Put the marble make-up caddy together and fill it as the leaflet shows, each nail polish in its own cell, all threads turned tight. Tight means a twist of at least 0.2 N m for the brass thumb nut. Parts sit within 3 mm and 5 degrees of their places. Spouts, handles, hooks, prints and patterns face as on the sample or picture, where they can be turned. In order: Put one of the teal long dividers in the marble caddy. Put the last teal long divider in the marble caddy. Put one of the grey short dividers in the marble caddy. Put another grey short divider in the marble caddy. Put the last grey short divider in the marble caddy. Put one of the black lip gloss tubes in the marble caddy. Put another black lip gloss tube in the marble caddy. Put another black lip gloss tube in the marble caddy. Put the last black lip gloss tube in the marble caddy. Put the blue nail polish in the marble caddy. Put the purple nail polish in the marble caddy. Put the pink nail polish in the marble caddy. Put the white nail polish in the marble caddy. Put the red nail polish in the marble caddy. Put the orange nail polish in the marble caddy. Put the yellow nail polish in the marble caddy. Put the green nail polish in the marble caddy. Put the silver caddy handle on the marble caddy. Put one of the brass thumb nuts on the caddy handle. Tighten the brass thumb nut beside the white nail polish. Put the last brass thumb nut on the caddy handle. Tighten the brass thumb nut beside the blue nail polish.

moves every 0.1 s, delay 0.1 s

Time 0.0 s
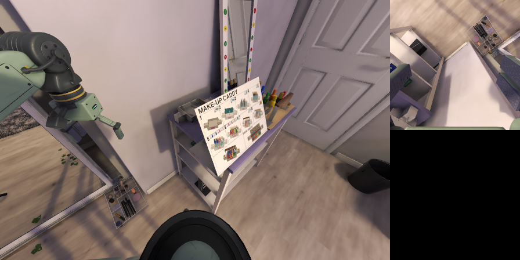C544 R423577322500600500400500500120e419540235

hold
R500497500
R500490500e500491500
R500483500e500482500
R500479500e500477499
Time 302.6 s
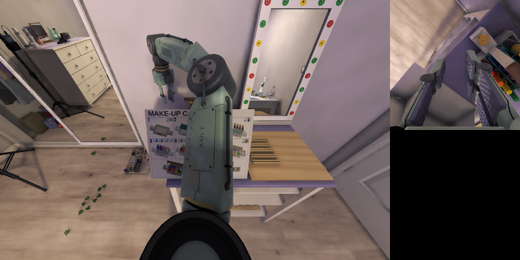C544 R464588401501600500572499569029e511532325

R500499499
hold
hold
hold
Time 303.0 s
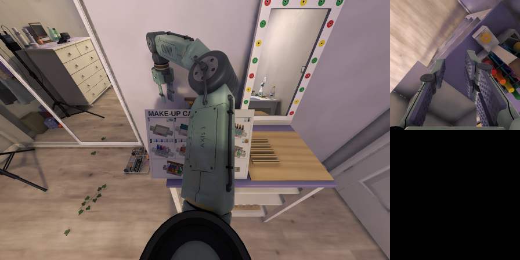C544 R463587400500600499572501569029e511531324

hold
hold
hold
hold
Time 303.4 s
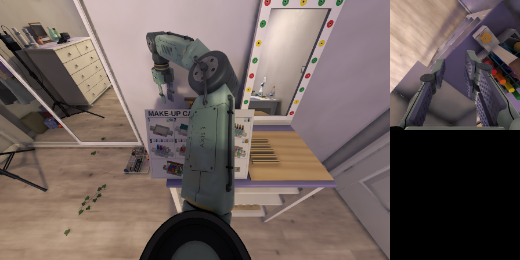C544 R463587400500600499572501569029e511531324

hold
hold
hold
hold
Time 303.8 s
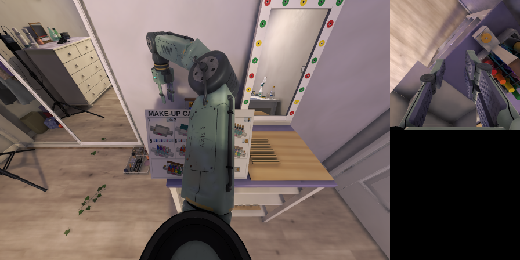C544 R463587400500600499572501569029e511531324

done
